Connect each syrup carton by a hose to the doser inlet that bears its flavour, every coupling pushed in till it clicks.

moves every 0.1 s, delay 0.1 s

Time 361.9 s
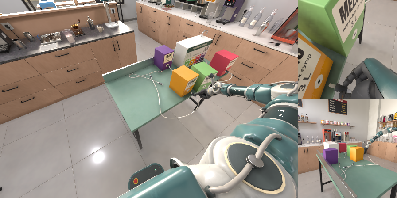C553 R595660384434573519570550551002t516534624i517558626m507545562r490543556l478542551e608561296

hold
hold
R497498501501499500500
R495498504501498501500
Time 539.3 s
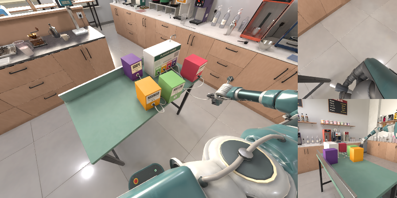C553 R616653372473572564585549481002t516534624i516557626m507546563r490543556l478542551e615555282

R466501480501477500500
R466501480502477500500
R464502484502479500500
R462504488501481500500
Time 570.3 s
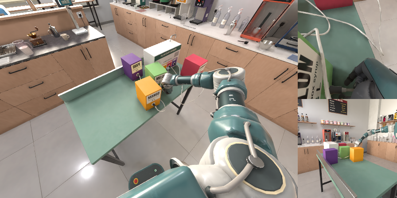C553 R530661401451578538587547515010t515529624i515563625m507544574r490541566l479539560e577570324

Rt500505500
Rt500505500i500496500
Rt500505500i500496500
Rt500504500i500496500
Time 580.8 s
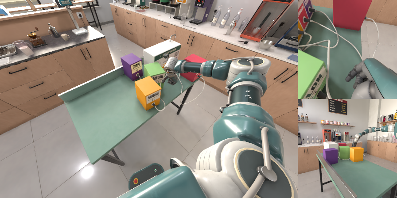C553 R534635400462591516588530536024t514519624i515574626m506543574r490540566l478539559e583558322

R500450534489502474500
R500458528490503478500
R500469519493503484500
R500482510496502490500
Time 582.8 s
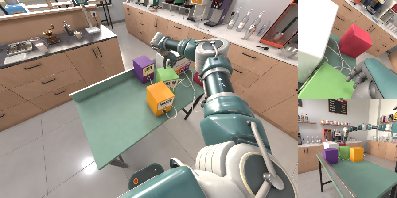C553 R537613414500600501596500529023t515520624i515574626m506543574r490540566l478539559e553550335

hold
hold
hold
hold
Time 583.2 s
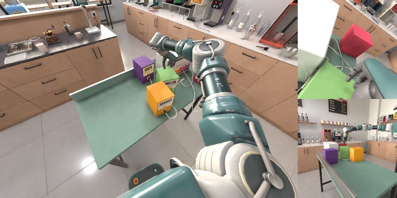C553 R536614415500600500596500529023t515520624i515574626m506543574r490540566l478539559e552550334

hold
hold
R499502498
R499504498
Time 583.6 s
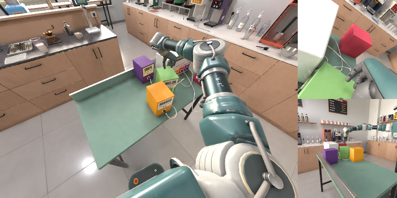C553 R536614415500600500596500529023t515520624i515574626m506543574r490540566l478539559e552550335

R499505497
R499505496
R499503496
hold
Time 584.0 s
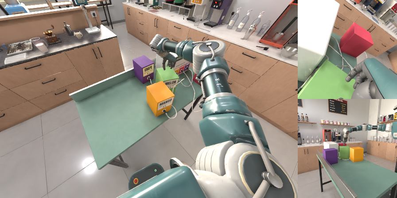C553 R536616414500600500596500529023t515520624i515574626m506543574r490540566l478539559e552551335

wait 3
R499499497
hold
hold
R499498498
hold
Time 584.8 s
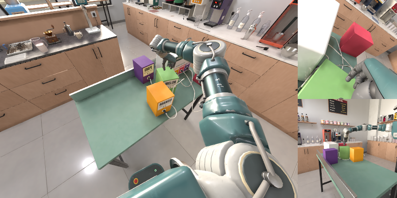C553 R536616414500600500596500529023t515520624i515574626m506543574r490540566l478539559e552551335

hold
Rt500498500i500502499m500501501
Rt500485501i500517498m500502508r500500504l501500502
Rt500466497i502536493m498526534r498510529l501499515
Rt500453487i502543487m497565539r496544548l497521541
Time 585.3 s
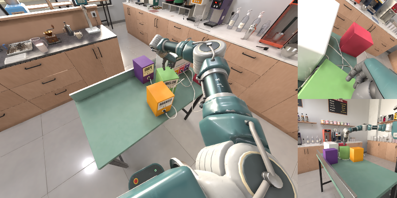C553 R536616414500600500596500529029t514517625i515578625m506544576r490540567l479539560e552551334

Rt500458481i506536485m498580524r495575538l490560540
Ri505524487m500560503r496577512l490584509
Rm501528494r502551493l492564488
Rt501497497m501511495r503518493l499530483
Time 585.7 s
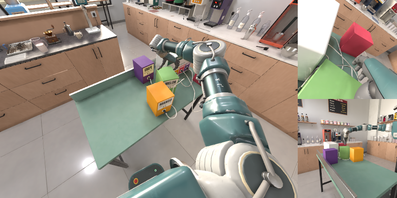C553 R536616414500600500596500529096t515467609i520625610m503619613r485606614l471592605e552551334

Rm500506497r502510495l501508492
R500503498l501504495
R500511498l500503496
R499518499
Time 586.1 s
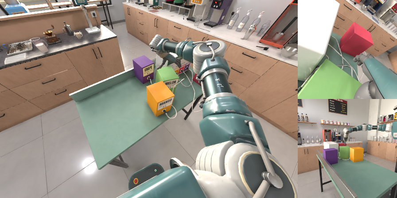C553 R536617414500600500596500529096t516464607i521630607m504630608r487629605l470622588e552551335

R499522499500501500500
R499521498
R500517498
R500513498
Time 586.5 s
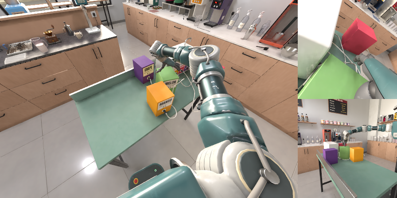C553 R536625414500600500596500528096t516464607i521630607m504630608r487631605l470624585e550556335

R500510498
R499506498
hold
hold
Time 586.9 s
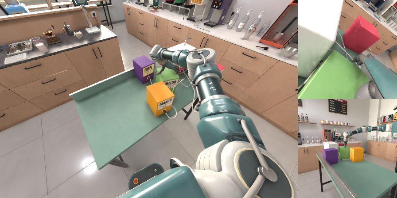C553 R536630414500600500596500528096t516464607i521630607m504630608r487631605l470624585e549559335

R500499497t499502502i500496503m500498502r500497503l501497504
Rt499508507i500491508m500492507r500491507l502492508
R500499498t500512509i500487510m500488510r500487510l502489511
Rt500511508i500487509m500488509r500487509l501488510
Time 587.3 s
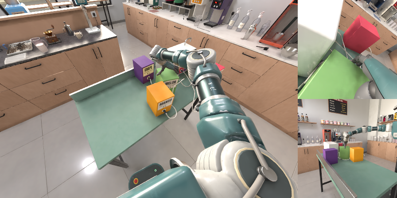C553 R536630414500600500596500528096t515468610i521625612m504626612r487626609l471617592e549559335

Rt501499500i500491506m500488508r500488508l500489508
Rt500503501i500494503m500499500r500499500l500499501
Rt501520510i500486505m500496500r500497501l500503498
Rt502541515i499478506m500493500r500496502
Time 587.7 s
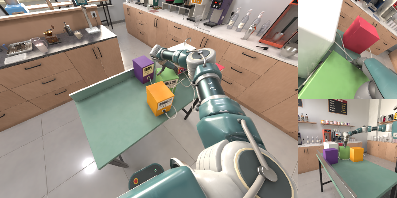C553 R536630415500600500596500528096t515468611i521618617m504617619r487617615l472608600e549559335

Rt503547515i499475507m500489502r500495502
Rt502546511i499469509m500483504r500493503
Rt502549509i499467510m500481505r501491503l500496503
Rt502548509i499467509
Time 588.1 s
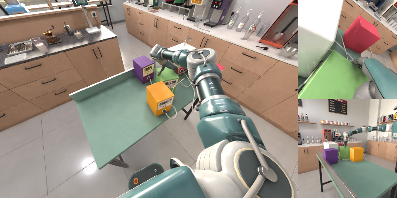C553 R536630415499600500596501529096t516475617i521618616m504617618r487618615l472611598e549558335

hold
R499501498500500500500
R499499498
R500497498t500546508i500466509
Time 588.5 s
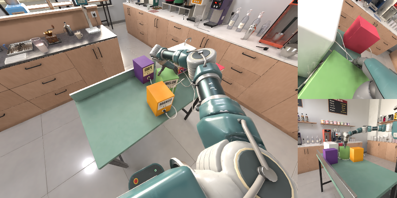C553 R536629415500600500596500529096t516477617i521619617m504618619r487618615l472607600e549558335

R502495495500498500500
R506493492500496500500
R511493488500493500500t497545508i499465509
R515493484500491500500t493545508i499465509m501482503
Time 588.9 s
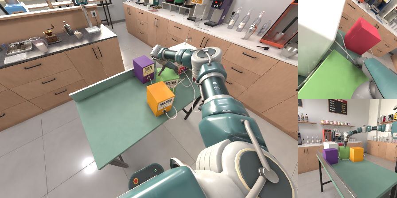C553 R537629412500600500594500533096t522477617i521618617m504617619r488616616l472607600e553557333

R518493481500490501500t488546508
R520493480500490501500t496550508i499468508m500484502
R522493481500490501500
R521493483501490500500
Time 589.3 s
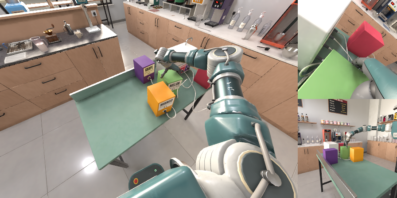C553 R542629406500600500588500547096t524476617i522617618m505615620r488615616l472607600e567554330

R520494484500490500500
R518493484500490500500
R519493484501490500500
R519493485501491500500
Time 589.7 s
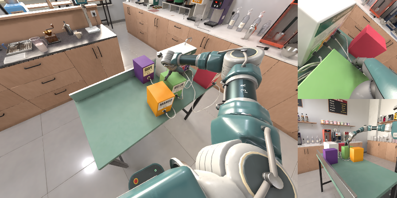C553 R548629401500600499580500560096t528476617i521617618m505615620r488614617l472607600e578552325

R517493487501492501500
R514493491501494501500
R509496495
R506498498
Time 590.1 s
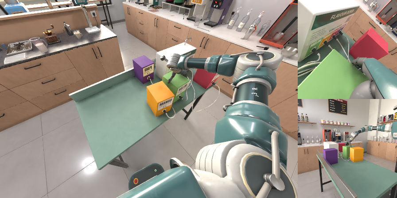C553 R552629397500600500573500568096t528476617i521617618m505615620r488614617l472607600e586552320

R505500499
R505501500t497542509i499476507m500488502r500496501
Rt498512505i500492503m500496501r500499501
Rt500499500i500501500m500501500r500501500
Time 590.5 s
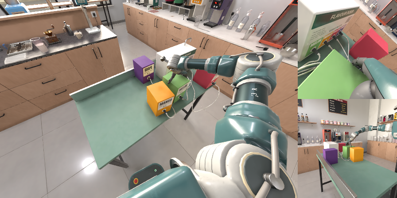C553 R552630398500600501573499568096t527475617i521617617m504615620r488614616l472607600e587553321

Rt500499499i500501499m500501499r500502499l500502499
Rt500499498i500502498m500502498r500502498l500502498
Rt503499498i500502498m500503498r500503497l500503497
Rt495497497i500505496m500506496r500506496l500507494
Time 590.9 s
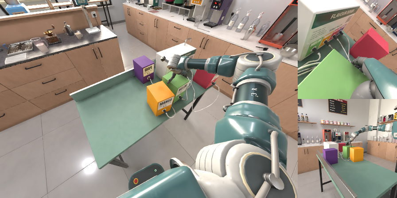C553 R552630398500600500573500569096t531472614i521619616m504616618r488616615l472607600e587553321

Rt491493493i500510492m500511491r500510493l499513489
Rt484493490i500509492m500511491r500511492l498516485
Rt484497493r500509493
Rt487500496i500502498m500504497l498506494
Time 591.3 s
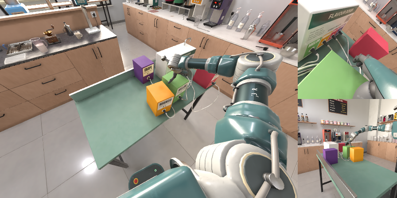C553 R553630398499600500574500568096t520462605i521629608m504628610r488627607l471620589e586553320

R499499497t491501498l499504496
Rt494500498r500501499
Rt498499498
Rt501499498
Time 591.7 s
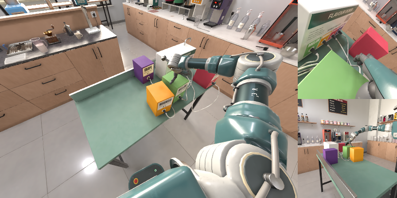C553 R553630398499600500574501567096t508464605i521630607m504630608r487630604l470624585e586553320

Rt503499499
Rt504499499
R499498498t505499499
R499493499t505499499
R499485499500499499500t505499500
R499473499t504499500
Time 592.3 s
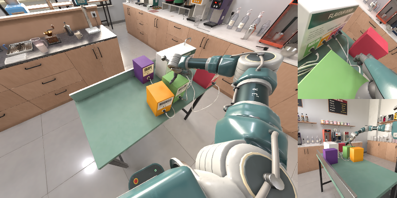C553 R553629398499600500574500568096t512464605i521630607m504630608r487631604l470624585e586553320

R499466498t502500501
R499469498
R500479498
R499489499
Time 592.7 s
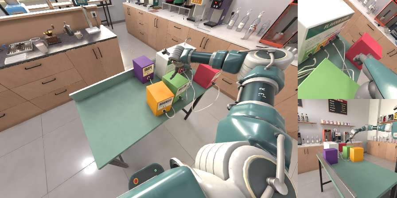C553 R553618398500600500573500568096t515464606i521630607m504630608r487631604l470624585e588549319

Re498495501
hold
hold
R502494495
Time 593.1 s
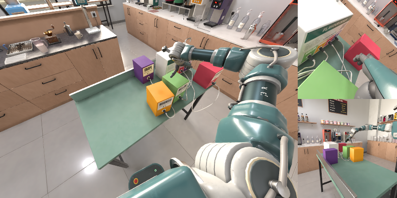C553 R553615398500600500573500568096t515464606i521630607m504630608r487631604l470624584e588548318

R505488490
R509481482502501501500
R513478474503502502500
R516480465504504503500
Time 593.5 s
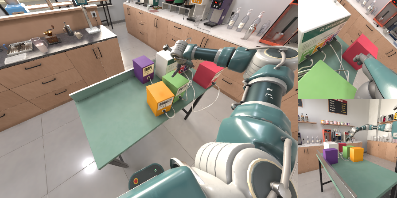C553 R555611394500600501573500568096t515464606i521630607m504630608r487631604l470624584e592547315

R518484459505505504500
R519487455506505504500
R519488455506505505500
R517489457506505505500
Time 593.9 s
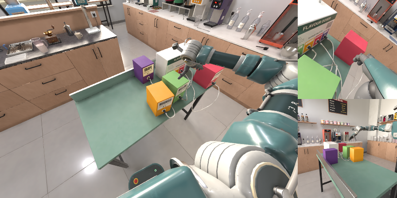C553 R562604379495600508577499563096t515464606i521630607m504630608r487631604l470624584e605551301

R515490461505505504500
R511493469504504503500
R507495480503502502500
R503498490501501501500
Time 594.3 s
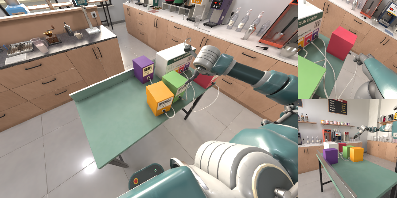C553 R568600365489598517582499558096t515464606i521630607m504630608r487631604l470624584e614558286

hold
hold
hold
hold
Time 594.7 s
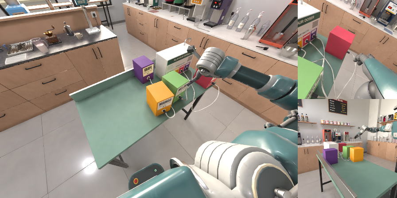C553 R569600362488598518582499557096t515464606i521630607m504630608r487631604l470624584e615559283

hold
hold
hold
hold
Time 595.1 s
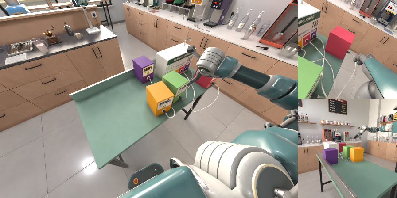C553 R569600362489598517582499557096t515464606i521630607m504630608r487631604l470624584e615559283

hold
hold
hold
hold
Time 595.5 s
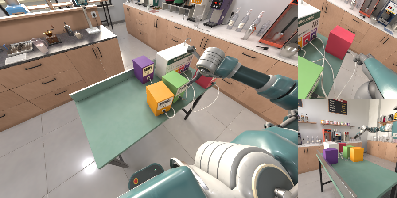C553 R569600362489598517582499557096t515464606i521630607m504630608r487631604l470624584e615559283

done
